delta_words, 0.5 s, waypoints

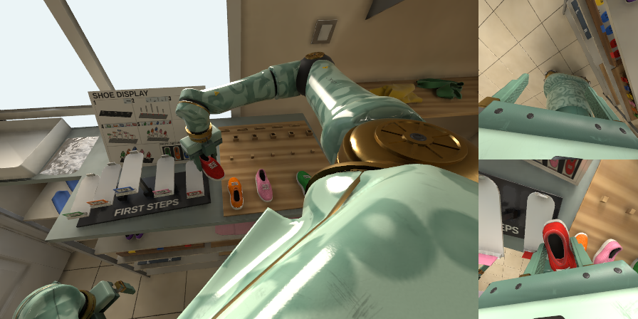R -107 452 376, 0 100 0, 76 0 64, 46. L -354 641 5, 0 100 0, 65 0 76, 110. Base. Head -50 49. Camera 1410, 0 76 65, 100 0 0

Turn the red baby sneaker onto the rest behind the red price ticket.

R left 53 down 1 away 6 cw 28 close 10 L right 0 B500500500
